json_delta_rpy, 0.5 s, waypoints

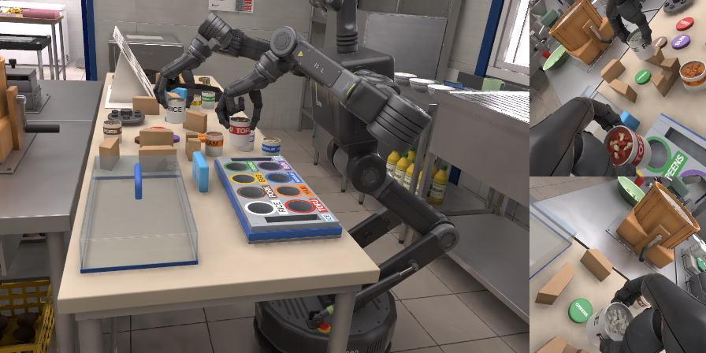R 566 73 153, -1 0 -100, 100 5 -1, 44, tips 16 17 125, 24 75 125, 6 76 125, -10 42 56, -22 42 50. L 423 268 154, 0 0 -100, -94 34 0, 44, tips 15 -15 124, 24 -75 125, 6 -74 125, -10 -42 56, -22 -42 51. Base. Camera 631 1343 457, -24 -90 -37, -97 22 8

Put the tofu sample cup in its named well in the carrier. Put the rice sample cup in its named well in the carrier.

{"right": {"position": {"x": 7.8, "y": 14.4, "z": 0.7}, "rotation": {"roll": 0.3, "pitch": -0.4, "yaw": -0.4}, "grip": 0.31, "thumb": {"thumb_x": 1.7, "thumb_y": 26.1, "thumb_z": -5.7}, "index": {"index_x": -1.1, "index_y": -13.5, "index_z": -3.2}, "middle": {"middle_x": -0.4, "middle_y": -13.6, "middle_z": -4.0}, "ring": {"ring_x": -0.1, "ring_y": 0.2, "ring_z": -0.2}, "little": {"little_x": 0.3, "little_y": 0.0, "little_z": 0.0}}, "left": {"position": {"x": -0.1, "y": -0.8, "z": 0.5}, "grip": 0.31, "thumb": {"thumb_x": 1.7, "thumb_y": -26.1, "thumb_z": -5.5}, "index": {"index_x": -1.6, "index_y": 14.5, "index_z": -3.0}, "middle": {"middle_x": -0.4, "middle_y": 13.6, "middle_z": -4.0}, "ring": {"ring_x": -0.1, "ring_y": -0.2, "ring_z": -0.2}, "little": {"little_x": 0.4, "little_y": 0.0, "little_z": -0.1}}}
